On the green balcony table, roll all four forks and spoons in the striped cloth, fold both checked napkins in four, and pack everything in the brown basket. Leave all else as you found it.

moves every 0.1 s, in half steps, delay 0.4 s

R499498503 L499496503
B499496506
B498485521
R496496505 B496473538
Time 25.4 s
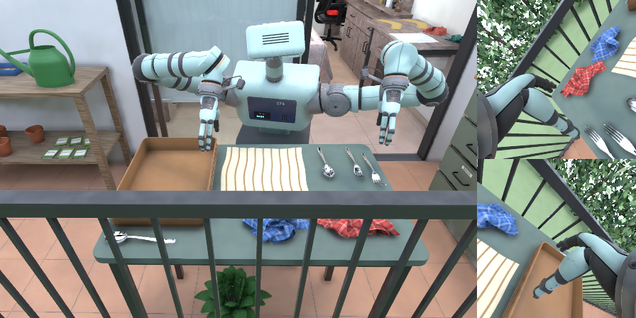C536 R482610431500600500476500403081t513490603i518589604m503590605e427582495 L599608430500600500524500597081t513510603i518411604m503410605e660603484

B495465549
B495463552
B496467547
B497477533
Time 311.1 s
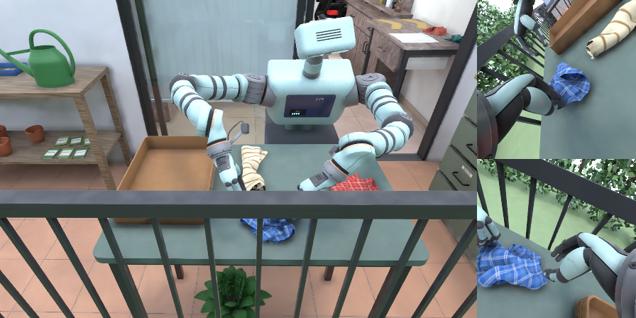C536 R502630396543590498496500400027t512520605i518559605m503559606e455595490 L545643397493600498595507529000t510456600i517465601m503454604e622615452

R492486514497500495500 L503456505500490500500
R492486514497500495500 L503454505502488499500
R492486514499500494500 L503452505502484499500e490464506
R492486514499500494500 L502452508503480501500
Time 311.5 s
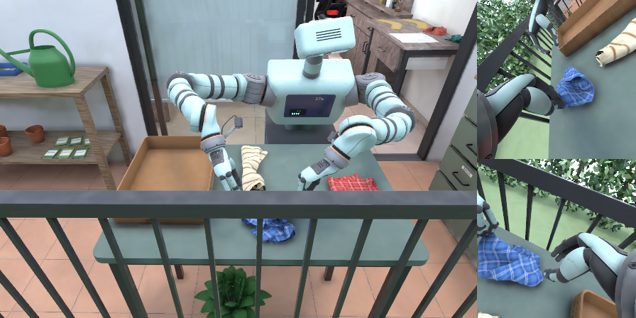C536 R499628399547588495495497400027t512520605i518559605m503559606e452596494 L545633397495600498593506537000t510456600i517465601m503454604e622609453

R492488514498500497500 L506452510503478501500
R494488513498500497500 L509450511504478500500
R495488512497500495500 L509450511504480500500
R495490512 L507452512503480498500
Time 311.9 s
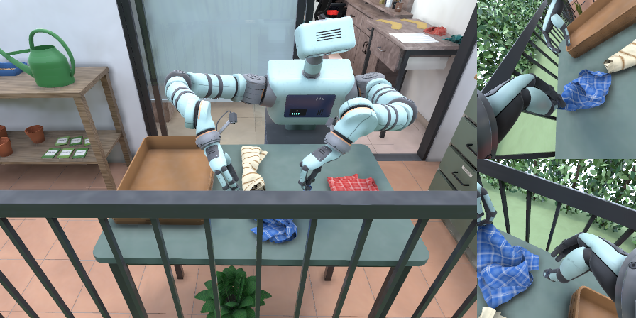C536 R497625402551586494495496400027t512520605i518559605m503559606e450596498 L545623398495600498588505547000t510456600i517465601m503454604e621601454

R494490513500500496500 L507452512503478498500
R495490512499498494500 L508452514503478501500
R497490511 L510454513503478501500
R495490512498500497500 L510456513503478498500
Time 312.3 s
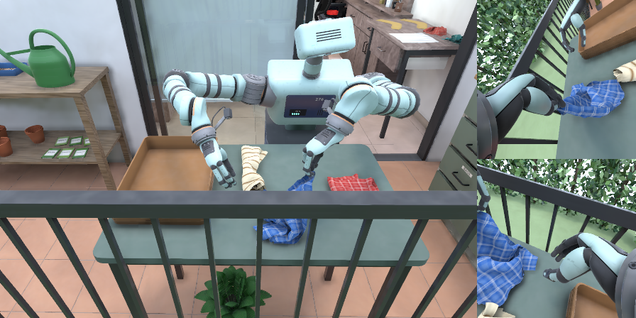C536 R496624404553584492495494400027t512520605i518559605m503559606e448596501 L546613400496600501579503561000t510456600i517465601m503454604e621594456

R495490512500500496500 L508458514502478499500
R494490510500500496500 L506458515501478502500
R496490509498500497500 L508460514501478502500
R497490511498500497500 L510462513501478502500
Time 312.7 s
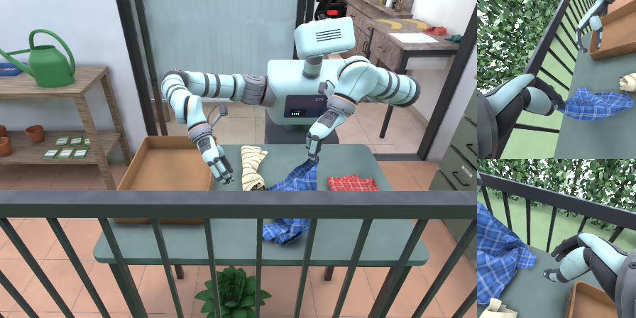C536 R494622406556582492495494400027t512520605i518559605m503559606e447597504 L547603402496600503567501574000t510456600i517465601m503454604e620587459

R497492511499500494500 L510464513501476502500
R497492511 L508464514499476503500
R497494511498500497500 L506464515499476503500
R499492510498498497500 L508466514500478500500
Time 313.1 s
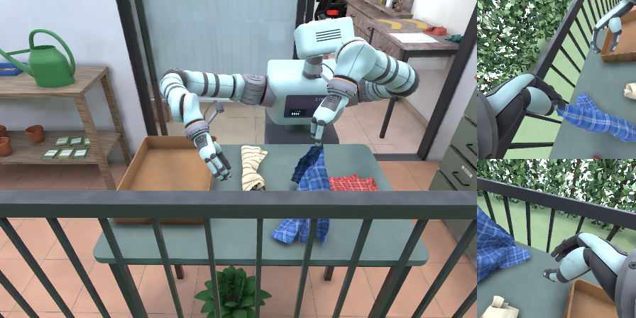C536 R493621408559580491495493400027t512520605i518559605m503559606e446597506 L548595404495600503554500584000t510456600i517465601m503454604e619581462

R499492510500498496500 L506466515500478500500
R501494509500500496500 L506470515501478502500
R501496506 L506482510501486502500m501509496
R502496503499500498500 L506492506500496500500
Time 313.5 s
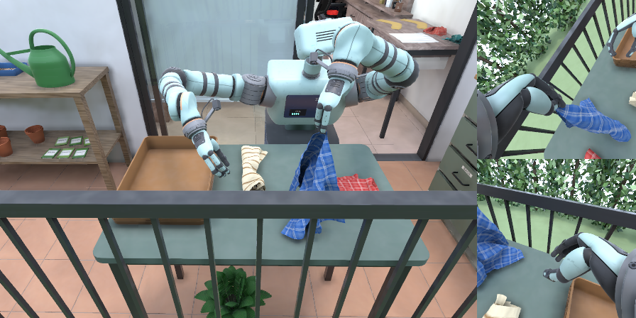C536 R492620410562578490495492400027t512520605i518559605m503559606e445597509 L549587407492600502537501593000t510456600i517465600m503454604e617575465

L504498502i499509495
hold
hold
hold
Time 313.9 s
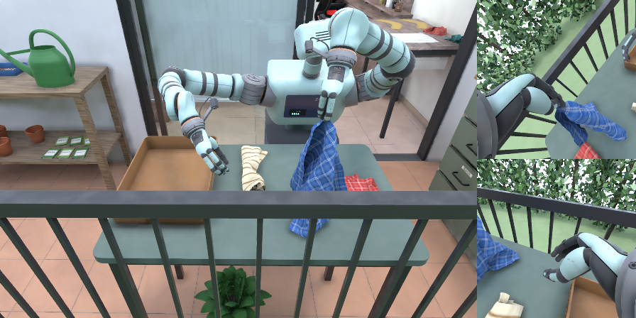C536 R491619411564576490495492400027t512520605i518559605m503559606e444597510 L550582409491600502525500597000t511454599i517465601m503455604e616572467

hold
hold
hold
hold
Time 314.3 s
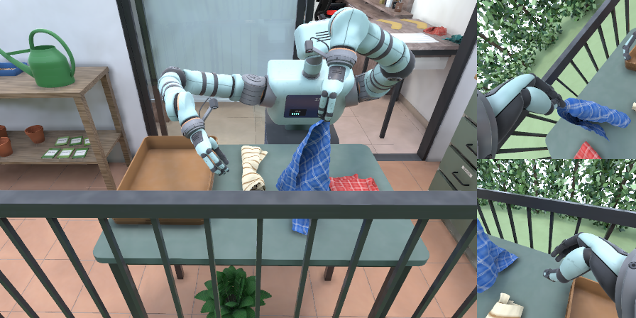C536 R491619411564576490495491400027t512520605i518559605m503559606e444597510 L550582409492600502525500597000t511454599i517465601m503455604e616572467

hold
hold
hold
hold
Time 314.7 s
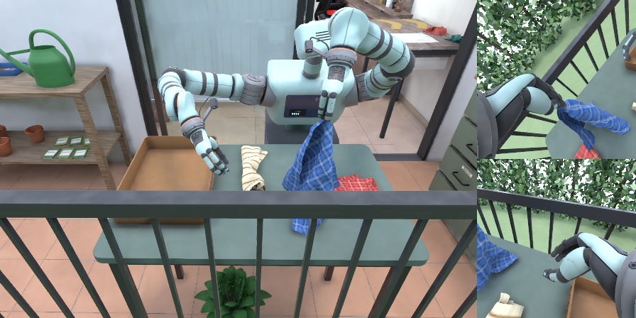C536 R491619411564576490495492400027t512520605i518559605m503559606e444597510 L550582409492600502525500597000t511454599i517465601m503455604e616572467

hold
hold
hold
hold
